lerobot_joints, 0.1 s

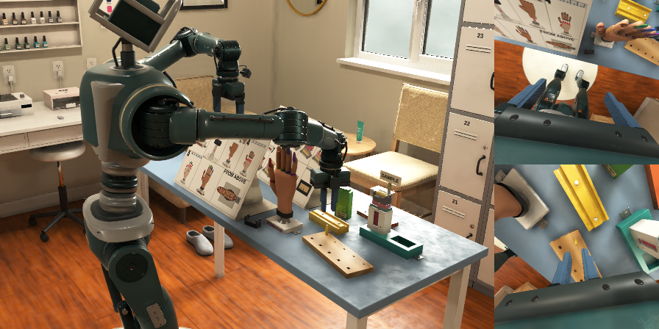R joints 88 19 -114 60 100 -68 -38, 577 -153 111, 0 -1 -100, 98 -21 0, 20. L joints 112 30 -90 118 -68 91 -79, 336 65 356, 0 0 -100, 21 -98 0, 110. Torso joints 494. Base. Camera -262 -1443 806, 38 86 -35, 92 -40 1
{"right_j1.pos": 87.7, "right_j2.pos": 19.0, "right_j3.pos": -113.7, "right_j4.pos": 60.1, "right_j5.pos": 100.3, "right_j6.pos": -68.1, "right_j7.pos": -38.3, "right_grip.pos": 18, "left_j1.pos": 111.8, "left_j2.pos": 29.5, "left_j3.pos": -89.9, "left_j4.pos": 117.9, "left_j5.pos": -68.1, "left_j6.pos": 90.6, "left_j7.pos": -79.2, "left_grip.pos": 100, "t1.pos": 494.4, "forward.pos": 0.0, "left.pos": 0.0, "turn_left.pos": 0.0}

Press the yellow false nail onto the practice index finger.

{"right_j1.pos": 84.7, "right_j2.pos": 18.0, "right_j3.pos": -113.2, "right_j4.pos": 57.7, "right_j5.pos": 98.7, "right_j6.pos": -66.6, "right_j7.pos": -48.8, "right_grip.pos": 18, "left_j1.pos": 111.8, "left_j2.pos": 29.5, "left_j3.pos": -90.0, "left_j4.pos": 117.9, "left_j5.pos": -68.1, "left_j6.pos": 90.6, "left_j7.pos": -79.2, "left_grip.pos": 100, "t1.pos": 494.5, "forward.pos": 0.2, "left.pos": 0.0, "turn_left.pos": 0.0}
